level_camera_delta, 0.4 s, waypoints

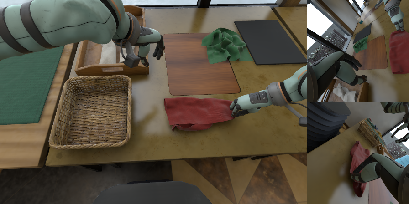R 271 446 202, -3 100 1, -99 -3 12, 0, tips 12 31 105, 14 42 105, 5 38 52. L 0 311 308, 6 100 6, -73 9 -68, 27, tips 13 -20 104, 18 -59 105, 4 -59 105. Base. Head -3 46. Camera 483, 1 88 48, 100 -1 0

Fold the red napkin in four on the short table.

R502503500500500499500t502516494i503484493m500500500 L500500500500500500501t500500500i500499500m500500500 B500500500
